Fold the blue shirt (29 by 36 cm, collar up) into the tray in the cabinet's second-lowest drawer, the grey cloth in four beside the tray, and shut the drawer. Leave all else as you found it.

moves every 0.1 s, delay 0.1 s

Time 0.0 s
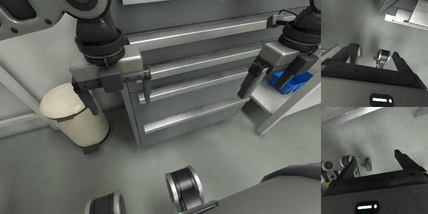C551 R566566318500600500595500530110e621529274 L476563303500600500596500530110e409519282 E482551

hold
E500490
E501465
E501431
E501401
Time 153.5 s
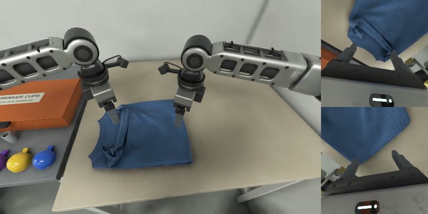C548 R518592326498600504539497592096e587540298 L458588326502600504550502414097e394540289 E500548

R483514504498484499500 L515515499498514501500
R485517503498485499500 L516518500499514501500
R487520502499485499500 L516520500499514500500
R488522501500486500500 L515522500500513500503
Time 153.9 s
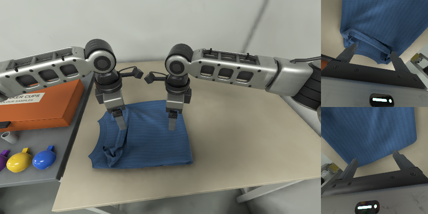C548 R510599327500600500513500599100e578542302 L466596326500600500529500404097e400543293 E500548

R490521501500488500500 L514521501500511500500e511506506
R492519501500490500500 L512517501500509500500
R494515501500492500500 L510513500500507500500
R495511500501494500500 L507511500500506500500
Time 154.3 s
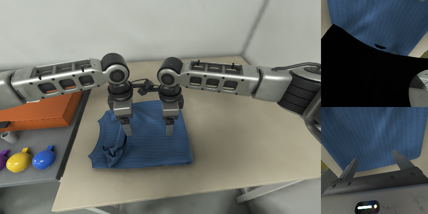C548 R506608328500600500495500600100e573546302 L471604326500600500513500401100e405546296 E500548

R498506500501496500500 L504506500
R500502500 L501502500
hold
hold
R500506500
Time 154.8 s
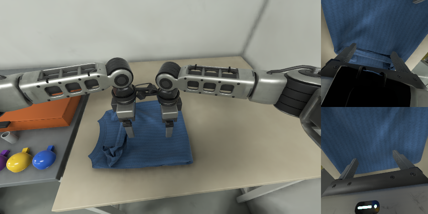C548 R505610328500600501490499600100e572548302 L473606326500600500509500400100e407547296 E500548

R500512500
R499514500
R500514500
R500513500
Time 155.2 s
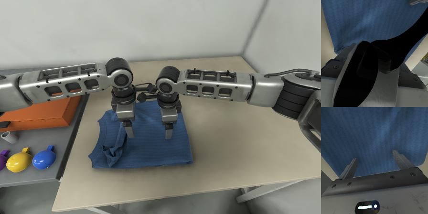C548 R505614328500600501490499600100e571550302 L473606326500600500509500400100e407547296 E500548

R500510500
R500507500
R500505500
R500503500
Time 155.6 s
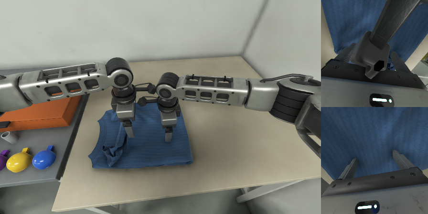C548 R505619328500600501490499600100e571552301 L473606326500600500509500400100e407547296 E500548

R500502500
hold
hold
L500507501
L500514502
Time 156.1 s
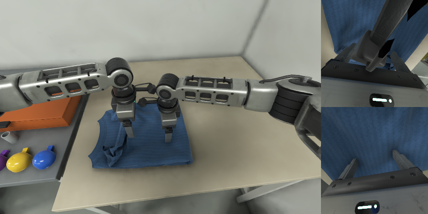C548 R505619328500600500490500600100e571552301 L473606326500600500509500400100e407547296 E500548

L500519501
L500519500
L500517500
L499514501
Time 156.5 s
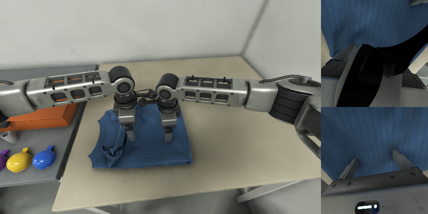C548 R505619328500600500490500600100e571552301 L473613326500600499509499400100e408550296 E500548

L496510500
L492506499
L489503499
L487502499
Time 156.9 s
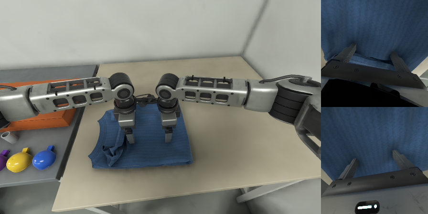C548 R505619328500600500490500600100e571552301 L471618326500600500509500400100e407552295 E500548

L485501499
L484501498
L483501498
L484501498
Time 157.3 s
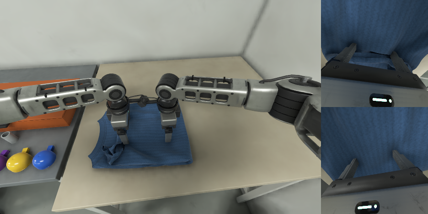C548 R505619328500600500490500600100e571552301 L465618326500600500509500400100e402552292 E500548

L484501499
L484502499
L484501499
L485501499
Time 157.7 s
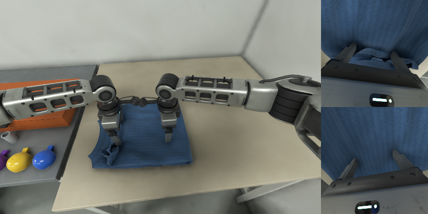C548 R505619328500600500490500600100e571552301 L459618325500600500509500400100e397551288 E500548

L486502499
L488502498
L490501499
L492502500
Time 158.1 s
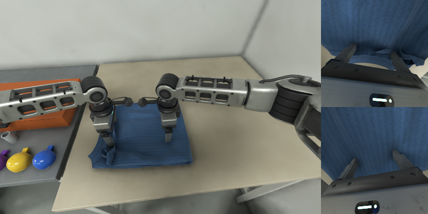C548 R505619328500600500490500600100e571552301 L452619324500600500509500400100e393550285 E500548

L495502500
hold
hold
hold
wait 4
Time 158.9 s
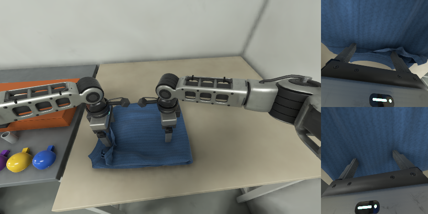C548 R505619328500600501490499600100e571552301 L450619324500600500509500400100e392550284 E500548

L497501500e498495500
L494501499e496495498
Re500497501 L493501499
L493502499500500500500
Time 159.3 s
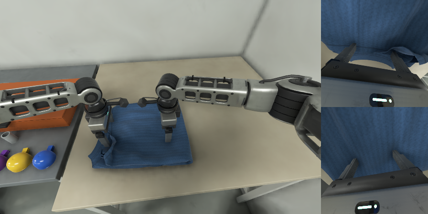C548 R505619328500600500490500600100e571552301 L448619324500600500509500400100e391549284 E500548

L496503500
L498504500
L499504500
L499504500
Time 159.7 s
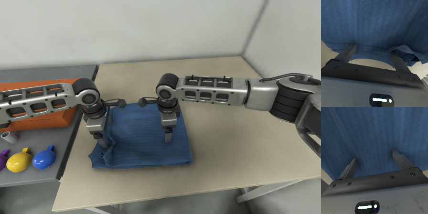C548 R505619328500600501490499600100e571552302 L447620324500600500509500400100e390549283 E500548

hold
L499504500
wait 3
R500501497499502500500 L499503501499501500500
R501502494499505500500 L499503503499504500500
R501502489500507500500 L499503505499507500500
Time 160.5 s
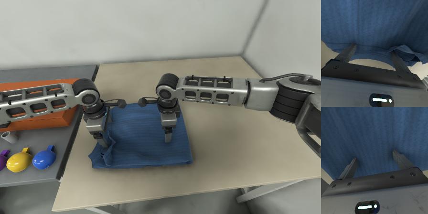C548 R505619328500600500492500600100e571552302 L447620324501600501507501400100e390549283 E500548

R500501486500509500500 L500503506499509501500
R500502485500510500500 L501503506499510501500
R500502485500510500500 L502503506499510500500
R500501485499510500500 L502503506499510500500
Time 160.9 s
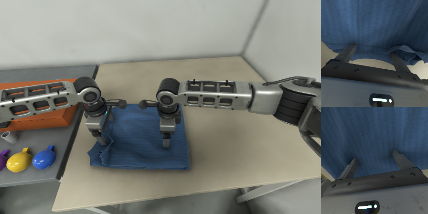C548 R505619322500600501506499600099e573553301 L447620327500600501494501400100e391549284 E500548

R499502484499511500500 L502503506499511500500
R499502485500511500500 L503503506499511500500
R499501485500510500500 L504503505499510500500
R498501485499510500500 L505503505499510500500
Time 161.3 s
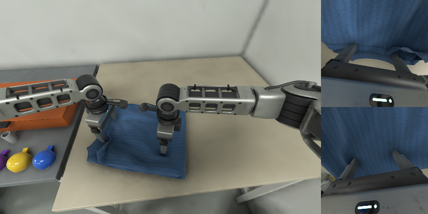C548 R505619316500600501521499598100e574554300 L448620329500600501480501402100e392548285 E500548

R498502485499510500500 L505503505499511500500
R497502485500510500500 L505503505499511500500
R497501485500510500500 L505503505499511500500
R497501487500508500500 L505503504499509500500
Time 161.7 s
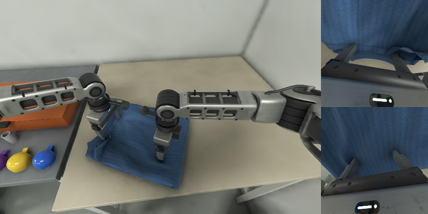C548 R504619310499600501535500594099e575556299 L449620331500600501465501406100e394549287 E500548

R498502491500506500500 L504503503499506500500
R499502495 L503503501
L502503500499502500500
hold
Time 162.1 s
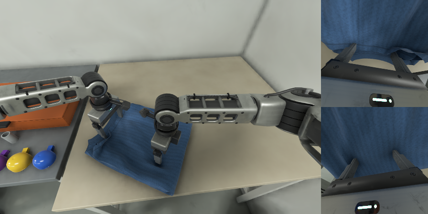C548 R503619307499600501542500591099e574558298 L450620333500600501459501409100e396549288 E500548

hold
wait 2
R499501497499502499500 L502503501499502500500
R499501496499503499500 L503503503499504500500
R498502495500504500500 L504503504499505500500
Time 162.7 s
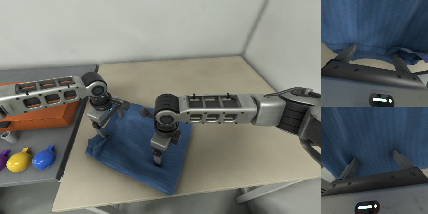C548 R503619307500600500543500590100e574558298 L450620333500600501458501409100e396549288 E500548

R497502495500506500500e498500501 L505503505499506500500
R497501494500508500500 L506503507499508501500
R496501493500508500500 L506503508499509501500
R495502492500509500500 L507503509499510500500
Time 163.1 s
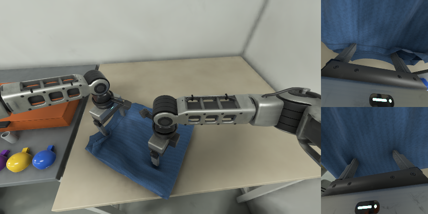C548 R502619305500600500550500586100e573558299 L452620335500600501450501413100e398549290 E500548

R494501491500510500500 L508503509499511500500
R493501491500511500500 L509503509500511500500
R493502492500511500500 L509503509500511500500
R493501492500511500500 L509503509499511501500
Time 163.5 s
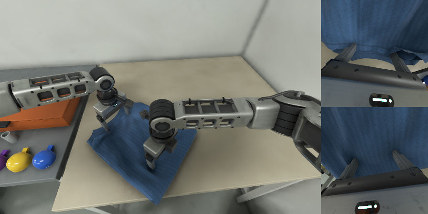C548 R500619301500600500562500578100e572560298 L455620339501600501438501422100e401549292 E500548

R493501492500511500500 L510503508499511501500
R493502492500511500500 L511503507499511500500
R492501492500511500500 L511503506499511500500e511497507
R492501490500510500500 L511503504500511500500
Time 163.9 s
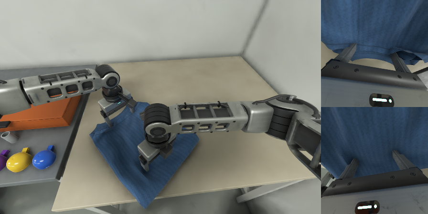C548 R497619298500600500574500567099e569562298 L458620342500600500427500432100e406549295 E500548

R492501489500510500500 L511503502500512501500
R492501487500511500500 L512503500499512501500
R491501487500511500500 L512503498499511501500
R491501487499511500500 L512503497499511500500
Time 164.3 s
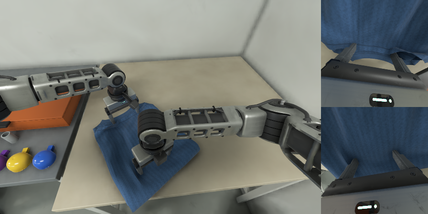C548 R494619294500600501584500555099e566565297 L462620344500600501417501445100e409548297 E500548

R491501486499511500500 L513503496499512500500
R491501486500510500500 L513503495499511501500
R491501486500510500500 L513503494500511501500
R491501486500511500500 L513503493500512500500
